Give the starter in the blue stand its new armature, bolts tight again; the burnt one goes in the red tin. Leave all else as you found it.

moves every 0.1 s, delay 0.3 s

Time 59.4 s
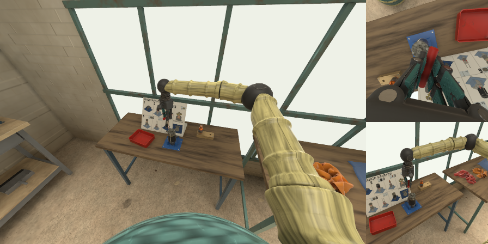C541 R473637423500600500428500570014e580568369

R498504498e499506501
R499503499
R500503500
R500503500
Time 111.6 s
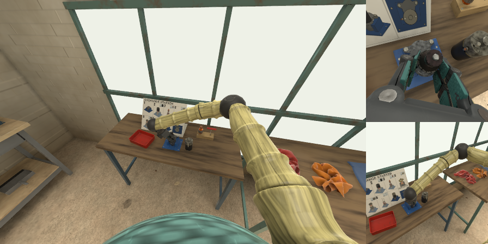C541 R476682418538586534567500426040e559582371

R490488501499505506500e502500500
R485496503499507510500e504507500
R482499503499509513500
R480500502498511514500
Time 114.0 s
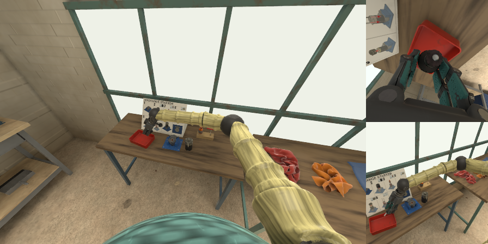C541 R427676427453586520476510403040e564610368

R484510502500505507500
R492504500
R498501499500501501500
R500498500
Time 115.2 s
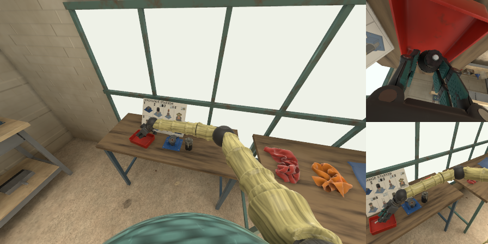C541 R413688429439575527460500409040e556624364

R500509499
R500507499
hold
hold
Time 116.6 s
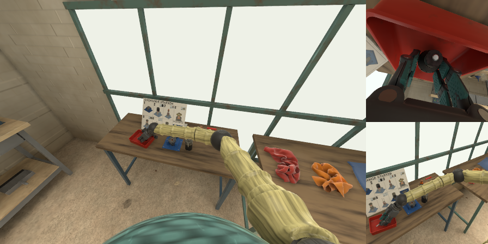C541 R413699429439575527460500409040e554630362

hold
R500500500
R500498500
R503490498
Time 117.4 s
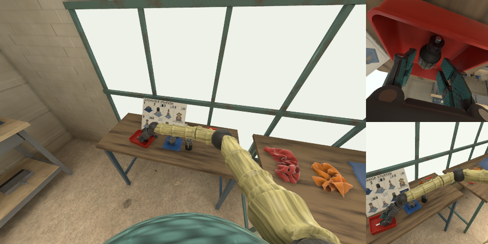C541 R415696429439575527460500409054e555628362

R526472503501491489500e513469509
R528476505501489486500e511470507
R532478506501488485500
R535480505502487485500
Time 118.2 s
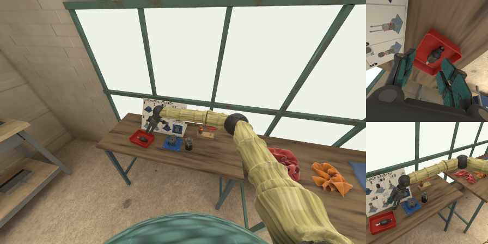C541 R437672430457588519484514402054e569606368

R549497503501488485500e517481500
R550498503501488485500e518482499
R549497504502488484500e518480498
R549498504502488484500e516483498
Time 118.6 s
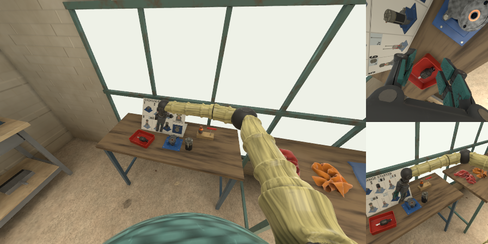C541 R456669432474595516505518402054e576597369

R548497504502488484500e516484497
R550498503502488484500e517483497
R550499503501488484500e517483496
R551499504501488485500e519485495
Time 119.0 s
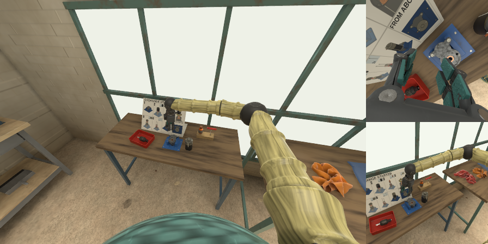C541 R478668434493598517527518405054e585590368

R552500505502488485500e520485494
R554506503502488484500e522492493
R554505504502488485500
R552509504502490486500e521491492
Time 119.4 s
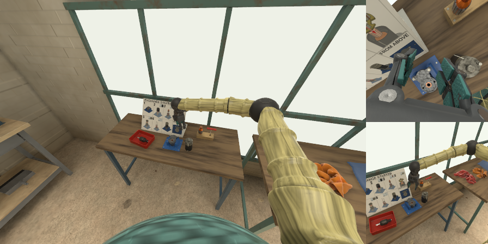C541 R499667436511597520547513412054e593583366

R547510503501491488500e520496492
R536509502501493491500e515498494
R523505502501496494500e509496496
R511503501e504499498
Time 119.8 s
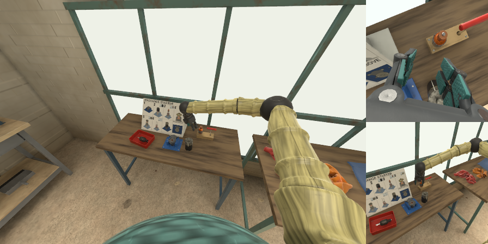C541 R522670438527592527562504422054e603579363

R502500500500499499500
hold
hold
R502508503
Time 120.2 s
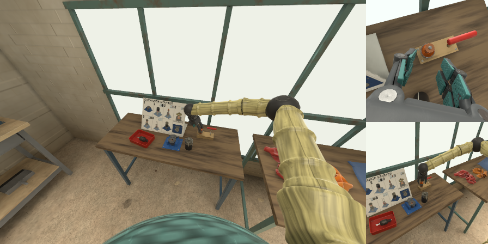C541 R531672439532590530567501426054e607577361

R505516506
R507522508e497512502
R508523508e498515501
R508523507e498515501
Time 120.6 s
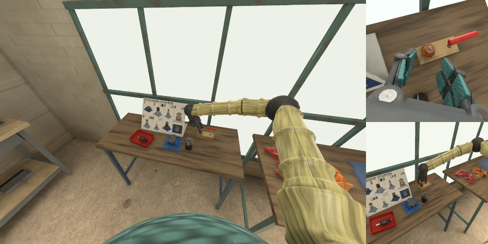C541 R532674440532590530567500426054e607578362

R508523506e499513500
R507519507e499511500
R505515505
R503509502
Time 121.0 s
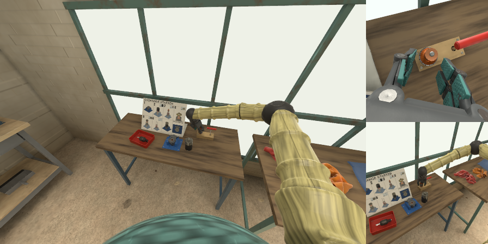C541 R535685443532590529567500426054e606584362

hold
hold
R499499500500500500460
R500500500500500500460
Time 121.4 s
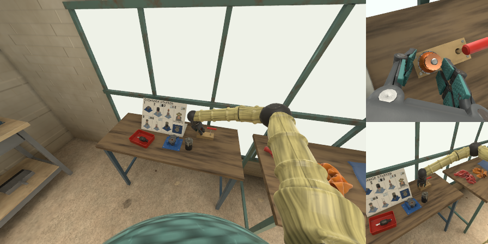C541 R538691445532590529567500426054e605588362

R500500500500500500460
R500500499500500499460
hold
hold
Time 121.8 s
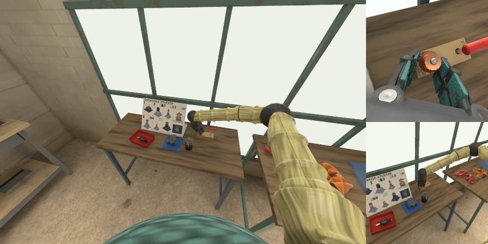C541 R538690445532590530567500426040e606588362

R500490500
R499479500e505490498
R497470499e504487499
R492467496e503484499
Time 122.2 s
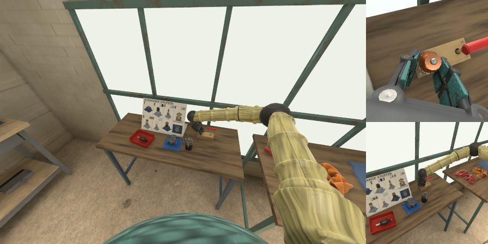C541 R538690445533590529567500426040e605587362

R481465492e497482501
R469466488e488483505
R459478482e480491508
R454487481e475493509
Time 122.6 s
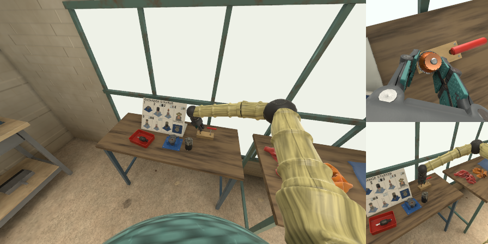C541 R535678444532590530567500426040e607582361

R452495480e471499510
R452496480e469501510
R451498479e466501510
R451500479e466503509
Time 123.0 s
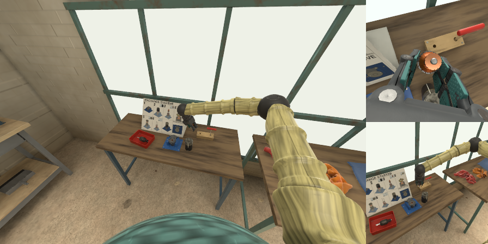C541 R518670436533590530567500426040e600577364

R450499479e465503508
R452499479e465504507
R457502481
R464507484
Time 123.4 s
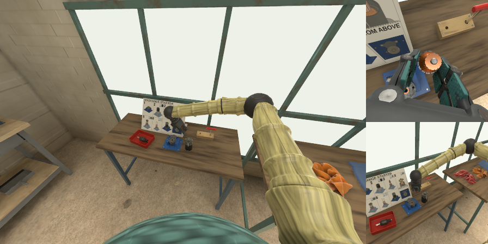C541 R497670427533590529567500426040e585579368

R473508489e478507503
R483509492500500501500
R492505496
hold
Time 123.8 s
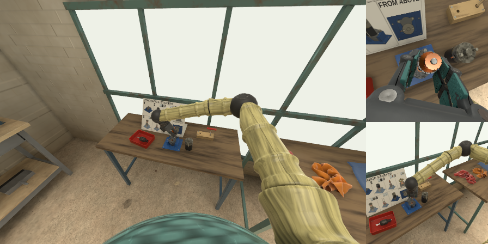C541 R479672419533590529567500426040e571580370

hold
hold
hold
R500501500
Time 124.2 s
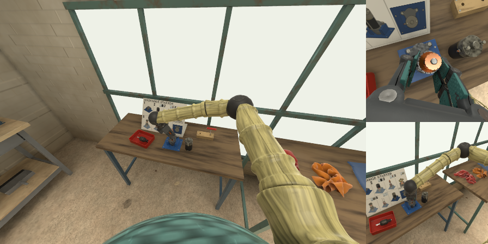C541 R476674418532590529567500426040e567582371

R500504499
R500505499
R500504499
R500504500
R500505500
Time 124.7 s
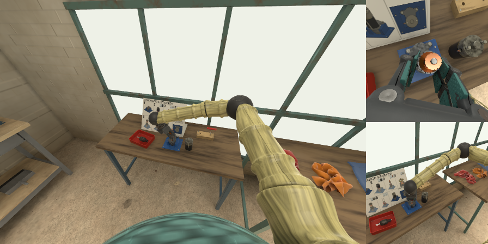C541 R476675418532590529567500426040e567583371

R499505499
R499504499e499505500
R500504499e500507500
R500504499
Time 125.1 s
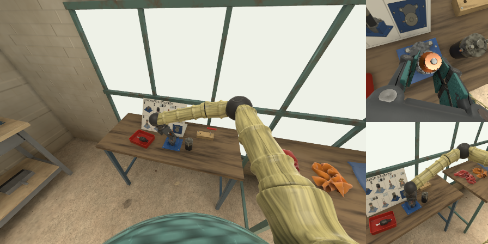C541 R476678418532590529567500426040e566584371

R500504499
R500504500
R499505499
R499504499
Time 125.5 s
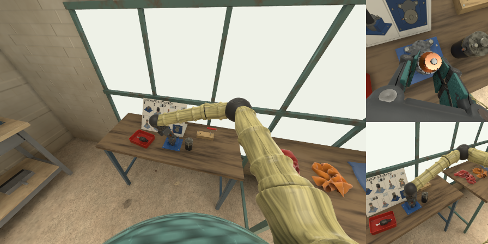C541 R476680418532590529567500426040e566586371

R500503500
R500502500
hold
R500500499
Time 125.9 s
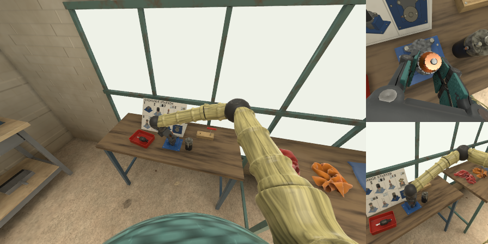C541 R476683418532590529567500426040e565587371

hold
hold
R500501500500500500522
hold
